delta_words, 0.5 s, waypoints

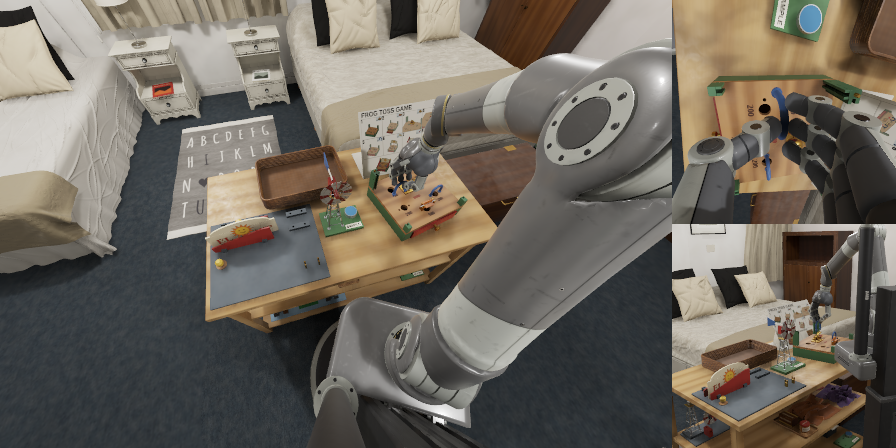R 235 578 533, -9 98 19, -42 -21 88, 6, tips 0 -15 176, 30 10 177, 0 14 179, -30 9 177. Camera 837, 0 85 53, 100 0 0

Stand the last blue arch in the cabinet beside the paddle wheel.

R right 51 down 94 away 17 tipaway 1 ccw 1 close 6t500503498i500500500m500494498r500501500
